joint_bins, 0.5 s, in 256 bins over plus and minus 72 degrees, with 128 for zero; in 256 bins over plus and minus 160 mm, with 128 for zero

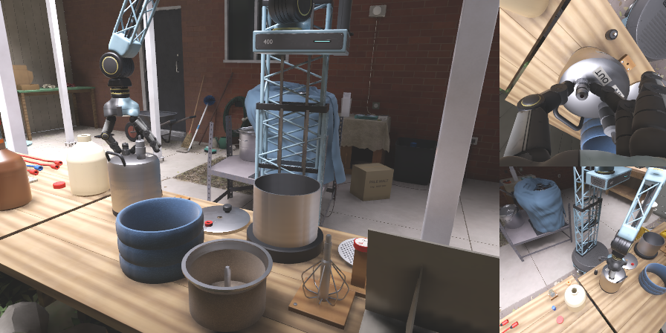R joints 26 68 -24 95 51 29 156, 543 -463 226, 0 0 -100, -52 85 1, 26, tips 0 -27 176, 30 108 170, 0 22 178, -30 105 171. Torso joints 822. Camera 1492 297 507, -91 -29 -29, -31 95 1

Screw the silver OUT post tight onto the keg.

140 124 145 128 99 119 65 55 128 125 128 128 125 129 128 131 128 128 131 127 128
